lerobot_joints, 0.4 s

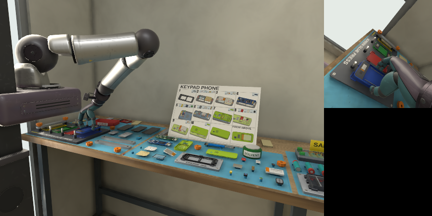R joints 46 82 61 116 -68 28 -43, 393 145 848, 0 0 -100, -1 100 0, 56, tips 16 11 124, 24 82 126, 6 82 125, -10 42 56, -22 42 52. Torso joints 765. Base. Camera -368 -639 1130, 89 43 -17, 44 -90 2
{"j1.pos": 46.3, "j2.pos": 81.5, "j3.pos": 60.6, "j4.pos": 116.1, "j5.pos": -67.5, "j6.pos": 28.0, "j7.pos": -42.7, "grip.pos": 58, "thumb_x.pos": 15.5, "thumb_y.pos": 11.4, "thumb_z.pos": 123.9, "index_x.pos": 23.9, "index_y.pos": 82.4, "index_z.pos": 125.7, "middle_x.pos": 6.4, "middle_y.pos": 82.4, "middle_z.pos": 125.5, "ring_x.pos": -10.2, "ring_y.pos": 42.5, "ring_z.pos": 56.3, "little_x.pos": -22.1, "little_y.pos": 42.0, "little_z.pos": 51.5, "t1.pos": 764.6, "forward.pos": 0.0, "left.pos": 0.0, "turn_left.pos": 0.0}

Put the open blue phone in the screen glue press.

{"j1.pos": 45.5, "j2.pos": 82.8, "j3.pos": 58.8, "j4.pos": 115.2, "j5.pos": -68.7, "j6.pos": 26.7, "j7.pos": -43.0, "grip.pos": 43, "thumb_x.pos": 14.5, "thumb_y.pos": 19.4, "thumb_z.pos": 123.9, "index_x.pos": 23.1, "index_y.pos": 78.7, "index_z.pos": 125.5, "middle_x.pos": 6.4, "middle_y.pos": 78.2, "middle_z.pos": 124.3, "ring_x.pos": -10.5, "ring_y.pos": 41.9, "ring_z.pos": 57.0, "little_x.pos": -21.5, "little_y.pos": 41.5, "little_z.pos": 51.8, "t1.pos": 764.6, "forward.pos": 0.0, "left.pos": -0.1, "turn_left.pos": 0.0}
